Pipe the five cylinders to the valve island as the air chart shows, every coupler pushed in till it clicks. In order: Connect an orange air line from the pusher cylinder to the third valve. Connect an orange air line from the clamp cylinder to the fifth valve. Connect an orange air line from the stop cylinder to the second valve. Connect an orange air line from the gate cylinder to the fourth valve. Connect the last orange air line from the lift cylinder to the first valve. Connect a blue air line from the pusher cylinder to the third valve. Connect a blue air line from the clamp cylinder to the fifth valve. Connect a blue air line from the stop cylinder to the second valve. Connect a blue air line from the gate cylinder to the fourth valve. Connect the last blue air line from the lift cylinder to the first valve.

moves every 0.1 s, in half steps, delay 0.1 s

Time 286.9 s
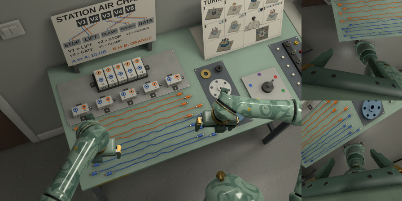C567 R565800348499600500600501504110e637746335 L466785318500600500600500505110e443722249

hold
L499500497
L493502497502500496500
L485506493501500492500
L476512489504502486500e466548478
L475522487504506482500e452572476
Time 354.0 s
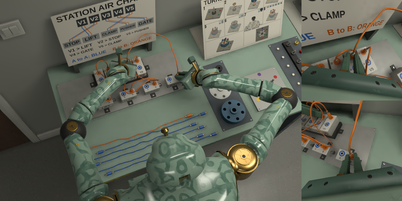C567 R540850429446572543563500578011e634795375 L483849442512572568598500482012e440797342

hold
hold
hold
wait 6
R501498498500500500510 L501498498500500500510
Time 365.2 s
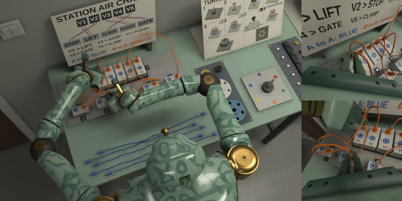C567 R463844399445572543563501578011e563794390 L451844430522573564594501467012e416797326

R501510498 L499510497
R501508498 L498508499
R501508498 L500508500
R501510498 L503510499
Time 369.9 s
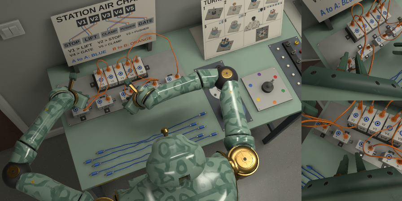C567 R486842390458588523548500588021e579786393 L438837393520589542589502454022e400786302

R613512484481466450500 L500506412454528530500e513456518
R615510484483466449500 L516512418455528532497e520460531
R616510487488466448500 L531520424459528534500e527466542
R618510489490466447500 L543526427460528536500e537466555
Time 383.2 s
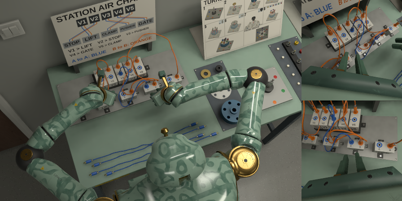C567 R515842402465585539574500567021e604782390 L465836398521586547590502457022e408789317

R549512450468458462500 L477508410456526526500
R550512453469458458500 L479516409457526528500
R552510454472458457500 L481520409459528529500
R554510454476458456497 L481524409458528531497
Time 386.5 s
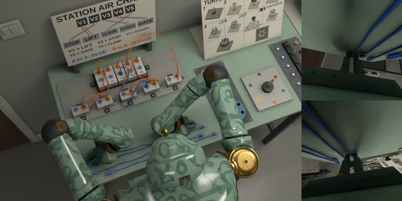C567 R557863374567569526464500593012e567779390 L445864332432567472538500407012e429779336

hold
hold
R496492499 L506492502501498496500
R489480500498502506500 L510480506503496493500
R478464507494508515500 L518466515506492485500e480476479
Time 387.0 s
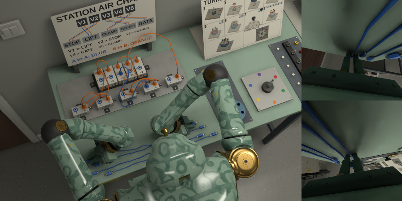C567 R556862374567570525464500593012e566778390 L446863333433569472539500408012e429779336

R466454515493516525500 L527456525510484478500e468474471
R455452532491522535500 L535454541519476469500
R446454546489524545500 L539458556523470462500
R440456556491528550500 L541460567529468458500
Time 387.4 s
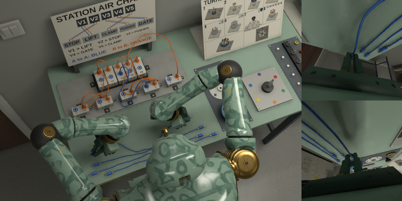C567 R548852379553584513477500597012e577772391 L452854340452583472551501414012e422774330

R440460562493530553500 L541462571534466457500
R436462567496530554500 L540462575535466458500
R436462572500528556500 L539464577538466461500
R435458576503528555500 L540468580542466463500
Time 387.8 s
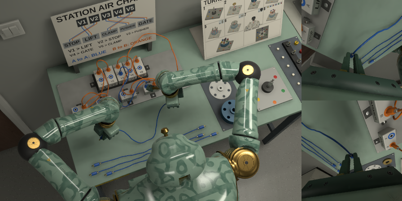C567 R534843393518598501499500600012e594773391 L461846356485598486571501430012e414773321

R435458576504530555500 L539470582543466465500
R434462577508530557500 L538476585546464469500
R433470579513530556500 L536482589549464472500
R432480581516530553500 L536490591551466474500
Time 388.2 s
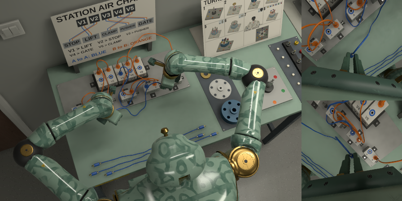C567 R520834410478597505521500598011e602778390 L469840374508598518588502452012e410777317

R432490581519530552500 L534496590552466477500
R437500581519528550500 L533500588550468481500
R442510574518524543500 L531504581544472485500
R449520560515518534500 L526514566534478490500
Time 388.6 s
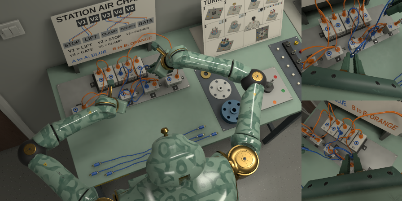C567 R507832428447582524541500591011e604787390 L476840394513583554597501475012e410785320

R458528544512514524500 L519524550526486495500
R469532525 L512528535516492498500
R479530511503502503500 L508528523
R486522503 L504522512
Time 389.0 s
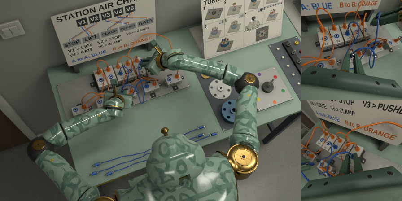C567 R499838437439572533549501587011e600796391 L479844404510573567599501484012e415794325

R491516501 L502514505
R496508500 L501506503
L501502503
hold
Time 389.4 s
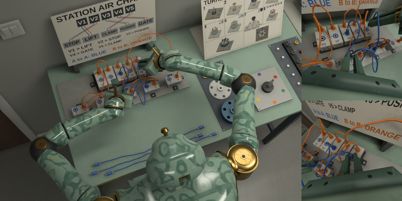C567 R497841438439572534549500587011e598798391 L479847406510573568599501484012e416796326

hold
hold
R499504497 L501504498
R499508497 L500508500
R501510498 L500510500
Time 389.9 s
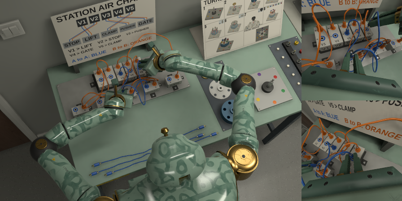C567 R497841438439572534549500587011e598798391 L479848406510573567599501484012e416797326

R501510498 L500508500
R501510498 L500508500
R501510498 L500510500
R500512500 L501512498
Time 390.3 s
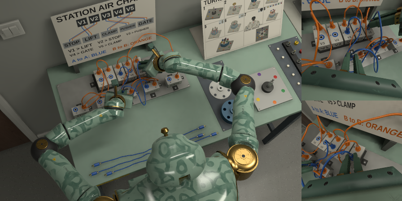C567 R497844438439572534549500587011e597799391 L479850406510573567599501484012e416798326

R500512500 L501512498
L500510500
R500508500500500500500
hold
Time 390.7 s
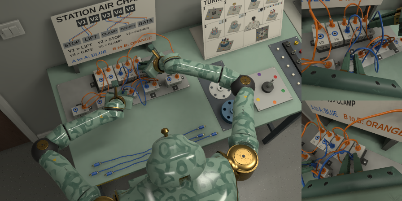C567 R497845437439571534549500587011e597800391 L479851406510573568599501484012e416800326

hold
R500512500 L500512500
R500520500 L500520500
R500526500 L500526500
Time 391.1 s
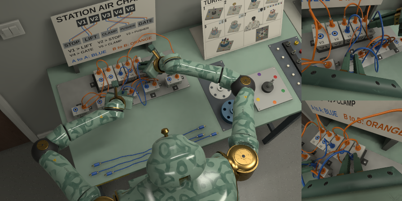C567 R497845437438571534549500587011e598801391 L479852406510572568599501484012e416800326

R500530500 L500530500
R500530500 L500530500
R500520500 L500520500
R500510500 L500510500
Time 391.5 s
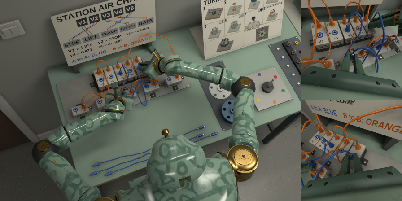C567 R497847438437569535549500587011e598802391 L479853406510571570599502484012e416802325

R500500500 L500500500
R500496500 L500496500
hold
hold
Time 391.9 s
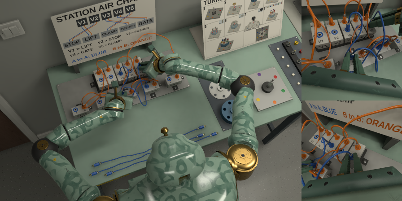C567 R497847438439572533548501587011e598801391 L479853406510573567599501484012e416801326

R500496500500500500510 L500496500500500500510
hold
hold
hold
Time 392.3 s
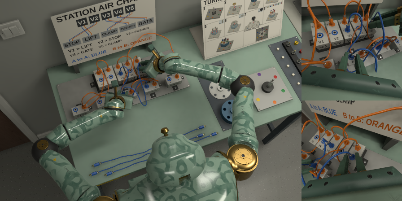C567 R497846438439572533548501587021e597801391 L479852406510573567599501484022e416800326

R506498496 L501498496
R514492491 L501494492
R531480482 L498486484
R550468470 L495476474
R569460460497498497500 L495470464496502500500
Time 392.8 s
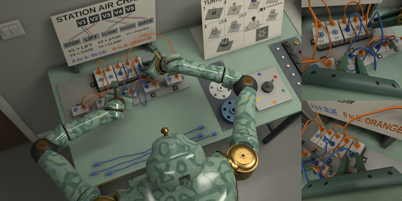C567 R501844436439572534549500587021e601800390 L479851404510573567599501484022e416799325

R583456452495494492500 L495468451489508502500
R588460448491488479500 L491476439478514507500
R588468444484482468500 L487488428468520511500
R583482440482476459500 L484498419458528514500
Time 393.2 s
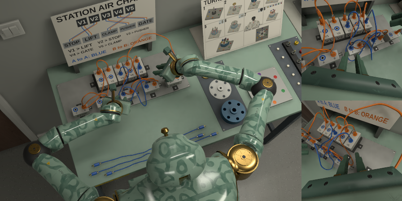C567 R517836426443577529545500589021e617793386 L478845394512579560598501479022e411793321

R578496436480472452500e506452496 L482506414451534516500
R570506428481470448500 L479512409449536521500
R564514424485470445500 L478514408449536526500
R559522420487470444500 L476512407450534530500
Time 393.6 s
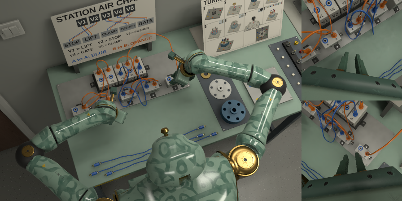C567 R534834413468594510527499596021e620784384 L474846376512595529590502457022e409784318

R555526418490470443500 L473510408451534533500
R554526416493470441500 L471510409452536535500
R555524418497470441500 L470508411456536537500
R554524420501470442500 L468506411459536540500
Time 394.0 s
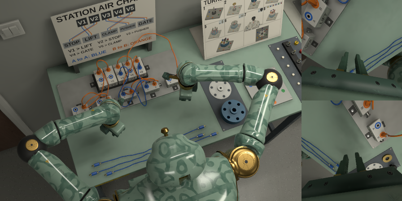C567 R546840395507600501505499600021e613778386 L468848357492600494575502434022e413776322

R554522422503472443500 L467504412462536543500
R551522428504472444500 L469506419465534547500
R547524434508472445500 L470510426469532546500
R539528444510476452500 L474516441475530542500
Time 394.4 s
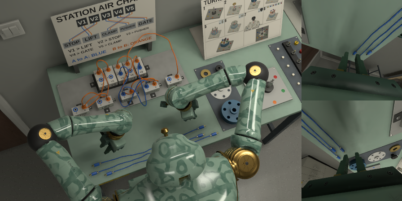C567 R557846379546589509483499599021e598771390 L461849339459587474555501417022e423768329

R528530459508480462500 L480520456481524533500
R519528473506486474500 L487522472487516523500
R511524487503492486500 L495524485493508512500
R505518493502496494500 L498518495498504506500
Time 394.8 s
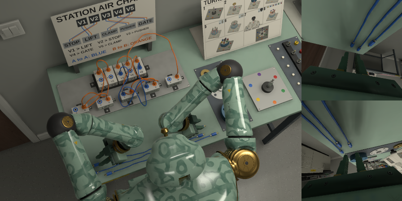C567 R564852370566571522468500595021e576771390 L457853329434570472539500408022e437769338

R501510498 L501510498
R501504498
hold
L500500500
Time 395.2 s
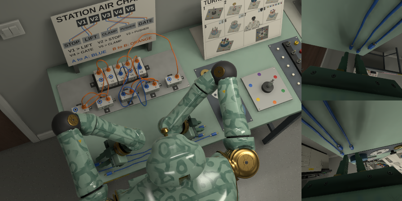C567 R564855369568569524466500594021e573773391 L457856328432568473537500407022e439771340

hold
hold
hold
R504516506500498500500 L491514501
R509530510500496500500 L482530502
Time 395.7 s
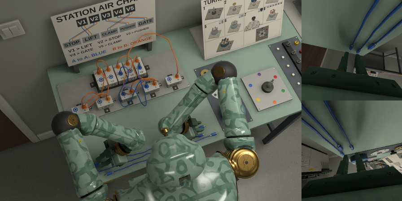C567 R564855369568569524466500594021e573774391 L456856329432568473537500407022e439771340

R507532509 L487532501
R503524503 L496524500
R503518499 L500518500e501524503
R501514498 L500514500e499520502
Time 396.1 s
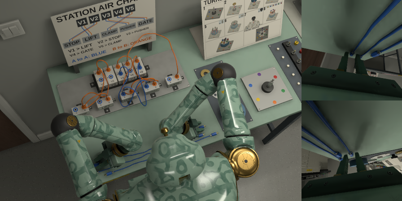C567 R566862371568569525465500594021e574779392 L454863329432568473537500407022e437777340

R500508500 Le500510500
hold
R500502500500500500478 L500502500500500500478
hold
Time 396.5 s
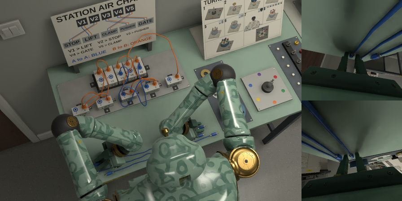C567 R566863371568569525465500594021e574780392 L454864329432568473537500407019e437779340

hold
hold
hold
hold
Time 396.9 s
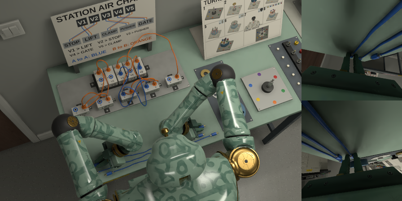C567 R566863371568569525465500594012e573780392 L454864329432568473537500407012e437779340

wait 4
R494492500499500502500 L504492501501500498500
R485478501498504506500e513486501 L507480505502498494500
R466464504494510515500 L506464511508490486500
R448456512493516525500 L504458519511484476500
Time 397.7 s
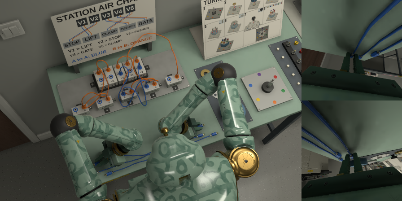C567 R563860371566572523467500594011e574779392 L455861330434570473539500408012e436777340

R423452526493524536500 L495456530517476468500
R406454539492530544500 L489458541523470462500
R394458547491534550500 L481462549529468458500e397500400
R387462553494536554500 L475464553532466456500e405518395
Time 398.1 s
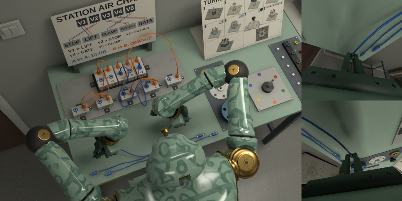C567 R545850378546589507485499599011e583773391 L454852337460588474556501417012e420770327

R386464557500536556500 L470466555535466460500
R385462561504534557500 L469466559538466463500
R386460563506534556500 L468464561541466465500
R386460563511536556500 L468468561543466467500
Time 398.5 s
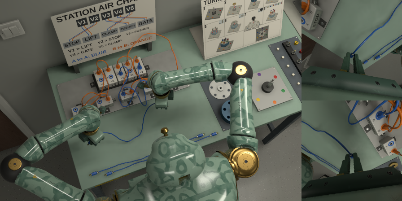C567 R521841390508600499512500599011e588775392 L447844350493600494576501435012e403774305

R382464566515536555500 L464476565544466470500
R382468568518536554500 L463482569548464471500
R384476569520536553500 L460488570551464474500
R385486570525534552500 L456494569551466479500
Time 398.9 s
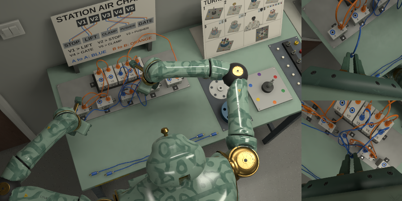C567 R496833405471595512539500592011e585780392 L439840364512595528591501457012e396781288

R390498569527532547500 L457500567550468483500
R401508563525530542500 L462504565544472487500
R419520550522524532500 L470514555534478490500
R438528538517516522500 L481522544524484494500
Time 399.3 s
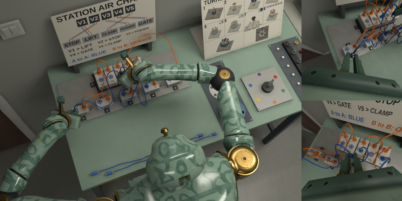C567 R474833419449578536559501581011e575788392 L429840378512579560598501479012e394789279

R460530525510508512500 L492528531514492497500
R478530513 L502530522
R489524506 L506524513
R492514503 L505514508
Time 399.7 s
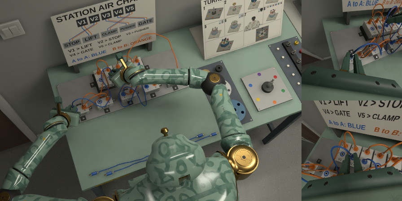C567 R466839425446572543563501577011e568795391 L427846385511573567599500484012e394793281

R496508500 L503506503
R498504499 L502502501
L502500501
hold
